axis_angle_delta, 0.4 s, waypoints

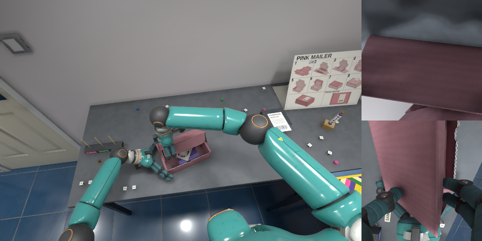R 511 69 145, -1 0 -100, -100 -3 1, 54, tips 0 -35 146, 12 35 146, -12 35 146. L 513 91 37, -8 -75 -66, 99 -1 -10, 126, tips 0 102 125, 12 -102 129, -12 -102 129. Base. Camera 166 102 848, 54 -16 -83, -35 -93 -5

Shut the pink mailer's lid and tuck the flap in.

right position: -0.7 -0.7 -0.4; rotation: 0.01 -0.98 -0.18 2.6; gripper: 4.0; thumb: 0.0 0.1 -0.1; index: 0.0 -0.1 0.0; middle: 0.0 -0.3 0.0
left position: 0.0 -0.1 0.0; rotation: 0.14 -0.14 -0.98 0.1; thumb: 0.0 0.0 0.0; index: 0.0 0.0 0.0; middle: 0.0 0.0 0.0
base: 0.0 0.0 0.0
